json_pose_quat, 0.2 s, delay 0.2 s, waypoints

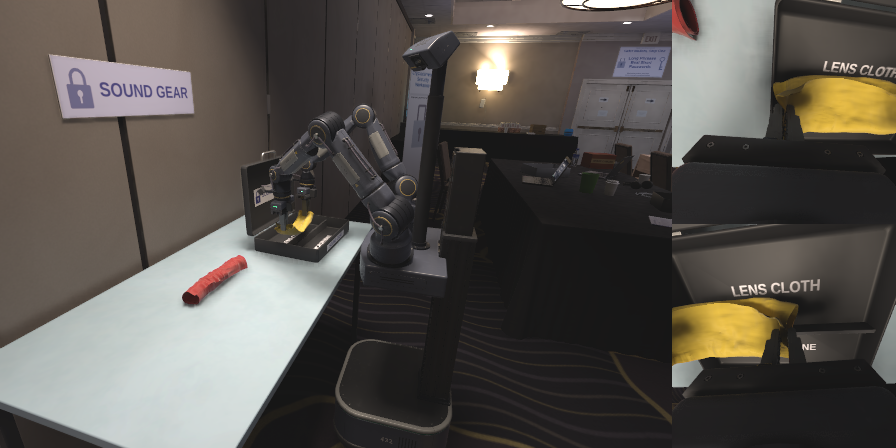R 482 -171 126, 1 9 -100, -8 -99 -9, 10. L 499 36 127, -1 -8 -100, -8 -99 8, 4. Base. Camera -26 1260 615, 23 -91 -33, -97 -26 4
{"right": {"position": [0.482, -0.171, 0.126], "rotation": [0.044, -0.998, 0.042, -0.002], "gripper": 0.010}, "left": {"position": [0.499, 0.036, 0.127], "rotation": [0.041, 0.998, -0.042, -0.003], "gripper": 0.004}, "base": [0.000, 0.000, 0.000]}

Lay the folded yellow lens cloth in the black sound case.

{"right": {"rotation": [0.043, -0.998, 0.042, -0.002], "gripper": 0.001}, "left": {"rotation": [0.042, 0.998, -0.038, -0.002], "gripper": 0.007}, "base": [-0.003, -0.012, 0.000]}
